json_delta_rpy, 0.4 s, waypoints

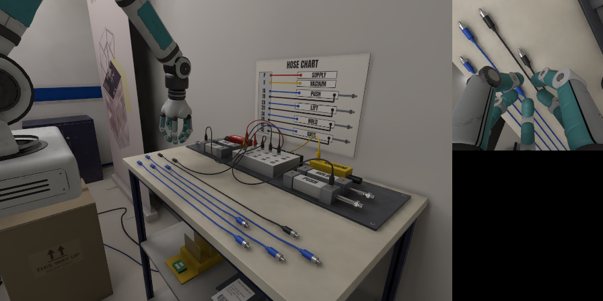R 513 234 102, -1 17 -99, 3 -98 -17, 27, tips 0 -22 146, 20 -6 146, 12 17 146, -12 17 146, -20 -7 147. Base. Camera 130 -552 324, 59 75 -30, 79 -62 -1

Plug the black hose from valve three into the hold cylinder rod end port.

{"arm": {"position": {"x": -3.5, "y": 3.8, "z": -42.0}, "rotation": {"roll": 1.7, "pitch": 0.3, "yaw": -3.5}, "thumb": {"thumb_x": 0.0, "thumb_y": 0.7, "thumb_z": 0.1}, "index": {"index_x": 0.1, "index_y": -0.1, "index_z": 0.0}, "middle": {"middle_x": 0.1, "middle_y": 0.3, "middle_z": 0.1}, "ring": {"ring_x": -0.1, "ring_y": 0.3, "ring_z": 0.1}, "little": {"little_x": 0.5, "little_y": 0.1, "little_z": -0.2}}, "base": {"forward": 0.1, "left": -0.2, "turn_left": 0.0}}
